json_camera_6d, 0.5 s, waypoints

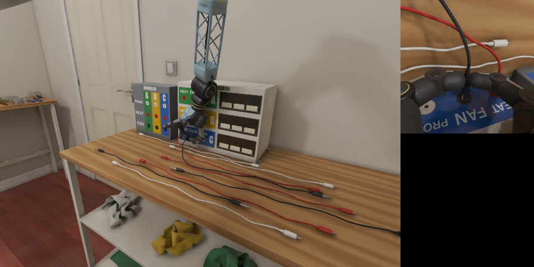R -59 30 957, -27 79 54, -81 -49 31, 3, tips 0 -15 157, 30 126 156, 0 12 159, -30 126 156. Camera 1222, 3 -94 -33
{"arm": {"position": [-0.059, 0.030, 0.957], "rotation": [-0.517, 0.358, -0.778, -0.813, -0.490, 0.315], "gripper": 0.003, "thumb": [0.000, -0.015, 0.157], "index": [0.030, 0.126, 0.156], "middle": [0.000, 0.012, 0.159], "ring": [-0.030, 0.126, 0.156]}}

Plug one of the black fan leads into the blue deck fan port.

{"arm": {"position": [-0.046, 0.019, 0.975], "rotation": [-0.502, 0.520, -0.691, -0.844, -0.470, 0.259], "gripper": 0.000, "thumb": [0.000, 0.004, 0.144], "index": [0.030, 0.126, 0.156], "middle": [0.000, -0.020, 0.136], "ring": [-0.030, 0.126, 0.156]}}
